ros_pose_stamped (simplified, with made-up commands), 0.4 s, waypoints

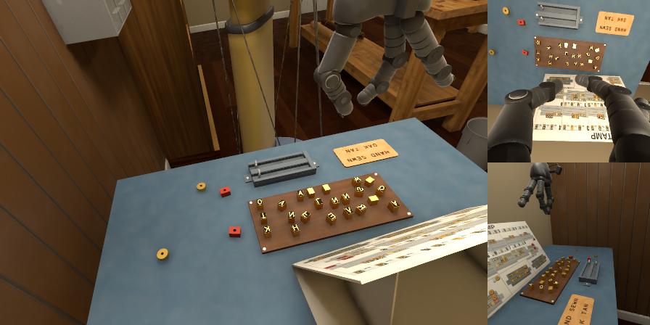R 358 -796 315, 0 1 -100, 81 59 0, 72, tips 0 -22 177, 15 20 178, -15 125 157. Base. Camera 353 -1179 528, -34 65 -68, 92 38 -10
pose: {position: {x: 0.3580, y: -0.7964, z: 0.3149}, orientation: {x: -0.451, y: -0.892, z: -0.002, w: 0.002}}
gripper: {position: 0.0722}
thumb: {thumb_x: 0.0000, thumb_y: -0.0219, thumb_z: 0.1765}
index: {index_x: 0.0152, index_y: 0.0205, index_z: 0.1776}
middle: {middle_x: -0.0152, middle_y: 0.1252, middle_z: 0.1565}
base: {forward: 0.0000, left: 0.0000, turn_left: 0.000}

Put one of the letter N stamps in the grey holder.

pose: {position: {x: 0.3605, y: -0.7759, z: 0.3159}, orientation: {x: -0.195, y: -0.981, z: -0.001, w: 0.001}}
gripper: {position: 0.0725}
thumb: {thumb_x: 0.0000, thumb_y: -0.0220, thumb_z: 0.1765}
index: {index_x: 0.0152, index_y: 0.0206, index_z: 0.1776}
middle: {middle_x: -0.0152, middle_y: 0.1266, middle_z: 0.1555}
base: {forward: 0.0000, left: 0.0001, turn_left: 0.000}
